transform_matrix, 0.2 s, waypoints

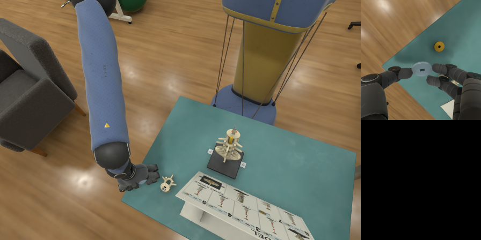R 935 -88 52, -1 0 -100, -86 52 1, 35, tips 0 -29 158, 15 33 160, -15 24 158. Base. Camera 927 216 871, -34 -36 -87, -57 81 -11
matrix: -0.518 -0.855 -0.006 0.935 -0.856 0.518 0.001 -0.088 0.003 0.006 -1.000 0.052; gripper: 0.035; thumb: 0.000 -0.029 0.158; index: 0.015 0.033 0.160; middle: -0.015 0.024 0.158
base: 0.000 0.000 0.000

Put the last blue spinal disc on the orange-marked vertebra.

matrix: -0.511 -0.860 0.003 0.925 -0.860 0.511 0.002 -0.079 -0.003 -0.002 -1.000 0.091; gripper: 0.020; thumb: 0.000 -0.025 0.156; index: 0.015 0.026 0.158
